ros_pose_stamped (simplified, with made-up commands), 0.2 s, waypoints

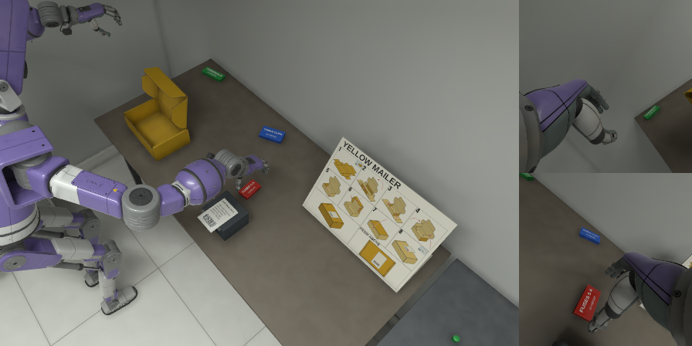R 609 -423 889, 1 0 -100, 99 12 1, 96, tips 15 -10 123, 21 103 125, 4 103 126, -12 104 122. L 555 329 1121, 50 -4 -87, -86 7 -50, 45, tips 15 -17 124, 21 -77 125, 4 -77 126, -13 -77 121. Base. Camera 114 -1058 2026, 38 45 -81, 76 -65 0
right_pose: {position: {x: 0.6090, y: -0.4234, z: 0.8889}, orientation: {x: 0.664, y: 0.748, z: 0.003, w: 0.001}}
right_gripper: {position: 0.0960}
right_thumb: {thumb_x: 0.0146, thumb_y: -0.0097, thumb_z: 0.1234}
right_index: {index_x: 0.0208, index_y: 0.1026, index_z: 0.1253}
right_middle: {middle_x: 0.0043, middle_y: 0.1032, middle_z: 0.1257}
right_ring: {ring_x: -0.0124, ring_y: 0.1037, ring_z: 0.1221}
left_pose: {position: {x: 0.5553, y: 0.3293, z: 1.1208}, orientation: {x: -0.653, y: 0.711, z: -0.189, w: 0.177}}
left_gripper: {position: 0.0452}
left_thumb: {thumb_x: 0.0152, thumb_y: -0.0167, thumb_z: 0.1242}
left_index: {index_x: 0.0212, index_y: -0.0767, index_z: 0.1255}
left_middle: {middle_x: 0.0043, middle_y: -0.0770, middle_z: 0.1256}
left_ring: {ring_x: -0.0126, ring_y: -0.0773, ring_z: 0.1215}
base: {forward: 0.0000, left: 0.0000, turn_left: 0.000}

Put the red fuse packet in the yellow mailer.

right_pose: {position: {x: 0.6089, y: -0.4196, z: 0.8495}, orientation: {x: 0.661, y: 0.750, z: 0.003, w: 0.001}}
right_thumb: {thumb_x: 0.0146, thumb_y: -0.0094, thumb_z: 0.1243}
right_index: {index_x: 0.0208, index_y: 0.1038, index_z: 0.1248}
right_middle: {middle_x: 0.0044, middle_y: 0.1032, middle_z: 0.1256}
right_ring: {ring_x: -0.0124, ring_y: 0.1033, ring_z: 0.1220}
left_pose: {position: {x: 0.5555, y: 0.3292, z: 1.1207}, orientation: {x: -0.653, y: 0.711, z: -0.189, w: 0.177}}
left_gripper: {position: 0.0449}
left_thumb: {thumb_x: 0.0148, thumb_y: -0.0161, thumb_z: 0.1245}
left_index: {index_x: 0.0215, index_y: -0.0762, index_z: 0.1255}
left_middle: {middle_x: 0.0043, middle_y: -0.0765, middle_z: 0.1255}
left_ring: {ring_x: -0.0128, ring_y: -0.0780, ring_z: 0.1214}
